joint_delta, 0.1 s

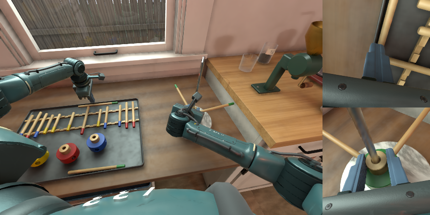R joints 56 -1 -86 78 -6 -84 -89, 569 61 103, 88 -11 -47, -13 -99 -1, 30. L joints 60 63 -72 61 78 -68 118, 505 557 45, 14 9 -99, -85 -49 -17, 0. Torso joints 423. Base. Head 21 45. Camera 105 29 554, 66 25 -71, 36 -93 0

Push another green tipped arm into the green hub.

R499502500503501502501490 L482496501497498529502500 B500500500 E499500
